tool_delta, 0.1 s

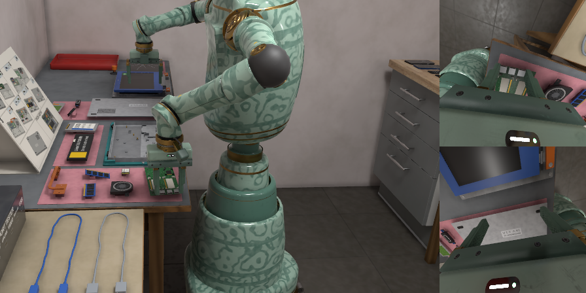R -272 555 1903, 1 100 1, 99 -1 13, 110. L -102 621 1134, 0 100 0, -97 0 -23, 51. Base. Camera 1446, 2 40 92, 100 -5 0

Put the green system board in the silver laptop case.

R500500500 L500500497500500500494 B500500500
